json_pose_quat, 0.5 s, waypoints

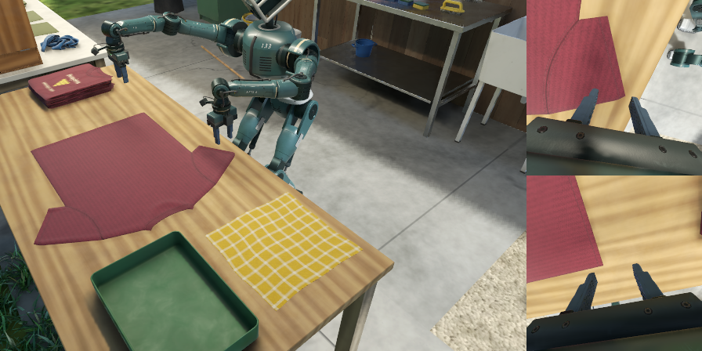R 610 -354 173, 0 -1 -100, -18 -98 1, 59. L 564 221 79, 0 0 -100, -100 8 0, 52. Base. Camera 1451 1177 926, -60 -51 -62, -65 76 0
{"right": {"position": [0.610, -0.354, 0.173], "rotation": [0.003, 0.996, -0.093, 0.001], "gripper": 0.059}, "left": {"position": [0.564, 0.221, 0.079], "rotation": [0.001, -0.677, 0.736, 0.001], "gripper": 0.052}, "base": [0.000, 0.000, 0.000]}

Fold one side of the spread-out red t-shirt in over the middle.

{"right": {"position": [0.613, -0.319, 0.148], "rotation": [0.003, 0.923, -0.386, 0.004], "gripper": 0.056}, "left": {"position": [0.565, 0.221, 0.076], "rotation": [0.001, -0.664, 0.748, 0.006]}}
